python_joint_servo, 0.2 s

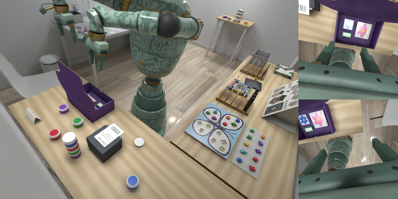R joints 118 49 -103 98 141 -111 82, 486 -262 1135, 1 1 -100, 3 -100 -1, 110. L joints 111 12 -100 87 125 -96 101, 511 14 1092, 18 -1 -98, -3 -100 0, 62. Torso joints 363. Base. Camera 885 619 1496, -61 -43 -66, -65 76 10
right.servo_j([2.066, 0.849, -1.794, 1.705, 2.468, -1.945, 1.436])
right.gripper.move(0.110)
left.servo_j([1.938, 0.218, -1.752, 1.514, 2.174, -1.683, 1.763])
left.gripper.move(0.062)
torso.move(0.363)
base.move(0.000, 0.000, 0.000)

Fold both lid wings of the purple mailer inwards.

right.servo_j([1.986, 0.862, -1.722, 1.686, 2.394, -1.894, 1.245])
left.servo_j([1.872, 0.331, -1.699, 1.578, 2.065, -1.630, 1.576])
